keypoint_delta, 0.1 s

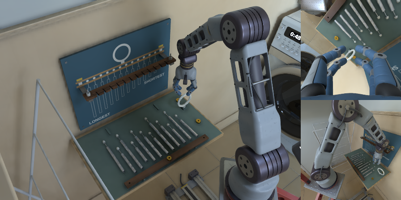R 152 946 997, 0 100 1, -99 0 11, 22, tips 19 -19 146, 18 19 147, -18 19 147, -18 -19 146. Base. Camera 1165, -1 71 70, 100 1 0

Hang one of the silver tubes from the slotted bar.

R510550485505501510496500489t500500500i500500500m500500500r500500500 B500500500
